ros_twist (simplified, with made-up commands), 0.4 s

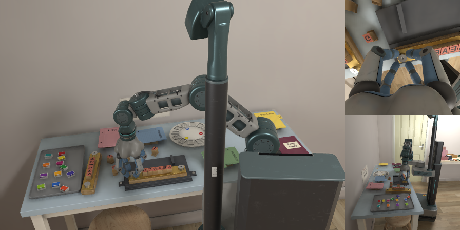R 235 467 62, 0 0 -100, -71 -71 0, 29, tips 0 -24 157, 24 0 157, 0 24 158, -24 0 158. Base. Camera -758 192 920, 85 9 -52, 8 -100 -4

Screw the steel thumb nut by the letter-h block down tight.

twist: {linear: {x: 0.000, y: 0.001, z: -0.013}, angular: {x: 0.00, y: -0.01, z: 0.85}}
gripper: {position: 0.029}
thumb: {thumb_x: 0.000, thumb_y: 0.000, thumb_z: 0.000}
index: {index_x: 0.000, index_y: 0.000, index_z: 0.000}
middle: {middle_x: 0.000, middle_y: 0.000, middle_z: 0.000}
ring: {ring_x: 0.000, ring_y: 0.000, ring_z: 0.000}
cmd_vel: {linear: {x: 0.000, y: 0.000}, angular: {z: 0.000}}
